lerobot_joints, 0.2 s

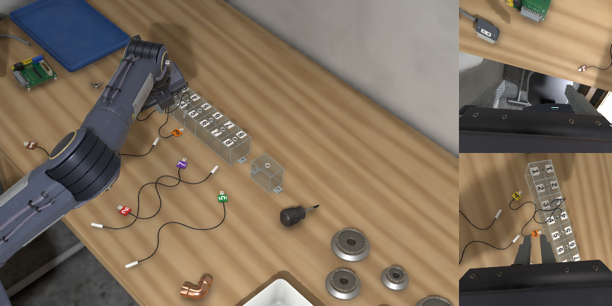R joints 23 39 44 75 -45 59 -43, 626 -199 107, 39 18 -90, 87 -41 29, 16. L joints -28 12 -13 97 -17 77 20, 409 180 150, 0 0 -100, 0 -100 0, 110. Torso joints 371. Camera -227 -1017 1191, 55 41 -72, 61 -79 2
{"right_j1.pos": 22.6, "right_j2.pos": 38.8, "right_j3.pos": 44.2, "right_j4.pos": 75.4, "right_j5.pos": -45.3, "right_j6.pos": 58.8, "right_j7.pos": -43.2, "right_grip.pos": 15, "left_j1.pos": -27.6, "left_j2.pos": 11.9, "left_j3.pos": -12.5, "left_j4.pos": 97.3, "left_j5.pos": -17.3, "left_j6.pos": 77.1, "left_j7.pos": 20.0, "left_grip.pos": 100, "t1.pos": 371.3}

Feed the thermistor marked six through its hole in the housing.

{"right_j1.pos": 21.1, "right_j2.pos": 39.6, "right_j3.pos": 45.5, "right_j4.pos": 74.1, "right_j5.pos": -46.7, "right_j6.pos": 67.8, "right_j7.pos": -58.6, "right_grip.pos": 15, "left_j1.pos": -27.6, "left_j2.pos": 11.9, "left_j3.pos": -12.5, "left_j4.pos": 97.3, "left_j5.pos": -17.3, "left_j6.pos": 77.1, "left_j7.pos": 20.0, "left_grip.pos": 100, "t1.pos": 371.3}
